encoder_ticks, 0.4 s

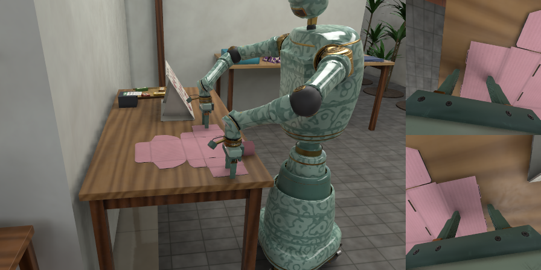R joints 80 46 -103 91 101 -73 65, 478 -248 16, -1 9 -100, 5 -99 -9, 63. L joints 82 50 -107 99 96 -71 75, 449 259 15, 1 -7 -100, 5 -100 7, 62. Torso joints 325. Base. Camera 702 1339 641, -12 -91 -40, -99 13 1
2962,2572,879,3088,3195,1218,2790,63,2980,2621,832,3179,3141,1243,2906,62,325,0,0,2048

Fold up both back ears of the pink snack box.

2960,2559,883,3095,3195,1225,2805,60,2979,2605,837,3183,3142,1247,2920,60,324,0,0,2048
